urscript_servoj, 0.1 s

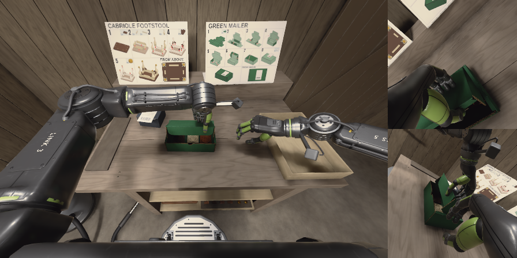R joints 110 79 -125 119 -35 28 110, 405 -200 997, 17 39 -90, 36 83 43, 26, tips 15 26 124, 24 68 126, 6 67 125, -10 40 66, -22 39 59. L joints 90 12 -90 97 58 -86 83, 482 -49 990, -9 0 -100, -99 6 9, 47, tips 17 -17 124, 21 -78 125, 4 -80 126, -13 -79 122, -28 -81 110. Torso joints 438. Base. Head 0 49. Camera 100 -2 1404, 66 0 -75, 0 -100 0
servoj([1.9138, 1.3848, -2.1825, 2.0725, -0.6139, 0.4900, 1.9228]) # right
rq_move(185) # right
set_thumb([0.015, 0.026, 0.124]) # right
set_index([0.024, 0.068, 0.126]) # right
set_middle([0.006, 0.067, 0.125]) # right
set_ring([-0.010, 0.040, 0.066]) # right
set_little([-0.022, 0.039, 0.059]) # right
servoj([1.5636, 0.2032, -1.5655, 1.7004, 1.0169, -1.5014, 1.4542]) # left
rq_move(129) # left
set_thumb([0.017, -0.017, 0.124]) # left
set_index([0.021, -0.078, 0.125]) # left
set_middle([0.004, -0.080, 0.126]) # left
set_ring([-0.013, -0.079, 0.122]) # left
set_little([-0.028, -0.081, 0.110]) # left
set_torso([0.438])
set_base([0.000, 0.000, 0.0000])
set_head([-0.0015, 0.8508])

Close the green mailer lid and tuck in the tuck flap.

servoj([1.9141, 1.3844, -2.1830, 2.0722, -0.6133, 0.4911, 1.9210]) # right
set_index([0.025, 0.068, 0.126]) # right
set_middle([0.006, 0.068, 0.125]) # right
set_little([-0.021, 0.040, 0.059]) # right
servoj([1.5594, 0.2026, -1.5677, 1.6988, 1.0198, -1.5023, 1.4541]) # left
rq_move(169) # left
set_thumb([0.015, -0.025, 0.123]) # left
set_middle([0.004, -0.075, 0.125]) # left
set_base([0.000, 0.000, -0.0001])
set_head([-0.0004, 0.8483])
